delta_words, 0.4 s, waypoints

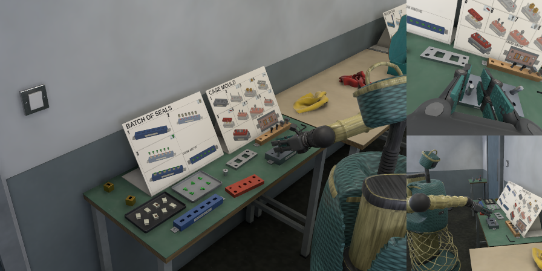R 326 973 1594, -61 52 59, 70 0 72, 23. Base. Camera 1058, 0 50 86, 100 0 0

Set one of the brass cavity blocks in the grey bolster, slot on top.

R up 36 tipaway 0 B500500500
